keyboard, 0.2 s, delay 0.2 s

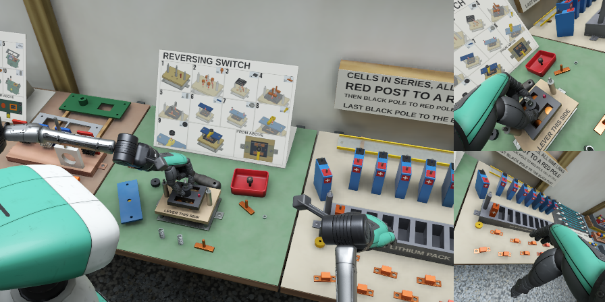R 218 858 585, 0 100 0, 68 0 73, 96, tips 15 -12 123, 21 106 124, 4 106 125, -13 107 122, -28 104 102. L -161 989 895, 21 96 -18, -66 0 -75, 6, tips 16 -33 124, 16 -63 125, 7 -45 63, -10 -43 56, -22 -41 51. Base. Camera 1926, -4 69 72, 100 5 0

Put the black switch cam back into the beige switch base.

L> r1 w1 z5 thumb -1 12 3 index -1 -13 3
